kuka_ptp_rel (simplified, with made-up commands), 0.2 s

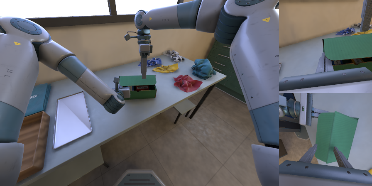R joints 119 8 -115 70 -49 89 -41, 636 -22 201, -18 -1 -98, 98 7 -18, 73. L joints 112 19 -133 136 -156 95 138, 635 129 107, 92 8 -38, 10 -99 3, 2. Torso joints 577. Base. Head 0 43. Camera 140 2 507, 73 0 -68, 0 -100 0

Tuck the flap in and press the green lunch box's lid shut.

R: PTP_REL {A1 -0.77, A2 -1.00, A3 -0.09, A4 -0.33, A5 -0.21, A6 -0.76, A7 0.51}
L: PTP_REL {A1 -0.01, A2 0.05, A3 -0.04, A4 -0.01, A5 -0.06, A6 -0.05, A7 0.01}
L: GRIP(0.1)
